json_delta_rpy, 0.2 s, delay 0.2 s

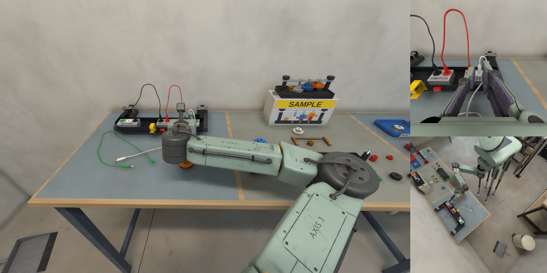R 794 70 101, 96 -1 -26, -1 -100 0, 15. Base. Head 0 38. Camera 242 0 442, 79 0 -61, 0 -100 0

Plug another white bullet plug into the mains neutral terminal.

{"arm": {"position": {"x": -20.7, "y": 37.1, "z": 9.0}, "rotation": {"roll": 7.9, "pitch": 15.9, "yaw": -6.3}, "grip": 0.33}}
